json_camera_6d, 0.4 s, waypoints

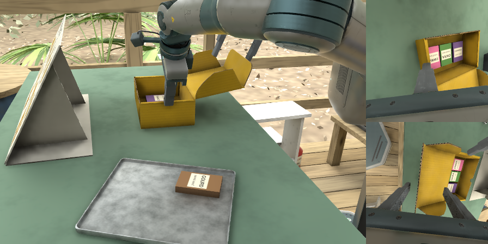R 144 -192 1081, -39 86 32, -90 -29 -32, 93. L -38 -58 953, -10 63 77, -16 -78 61, 0. Base. Camera 434, 1 -91 -42
{"right": {"position": [0.144, -0.192, 1.081], "rotation": [0.187, 0.416, -0.890, -0.901, -0.287, -0.324], "gripper": 0.093}, "left": {"position": [-0.038, -0.058, 0.953], "rotation": [-0.982, 0.061, -0.180, -0.160, -0.776, 0.610], "gripper": 0.000}, "base": [0.000, 0.000, 0.000]}

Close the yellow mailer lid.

{"right": {"position": [0.113, -0.140, 1.102], "rotation": [0.190, 0.413, -0.891, -0.846, -0.392, -0.362], "gripper": 0.093}, "left": {"position": [-0.038, -0.049, 0.958], "rotation": [-0.982, 0.064, -0.178, -0.162, -0.772, 0.615], "gripper": 0.000}, "base": [0.000, 0.000, 0.000]}
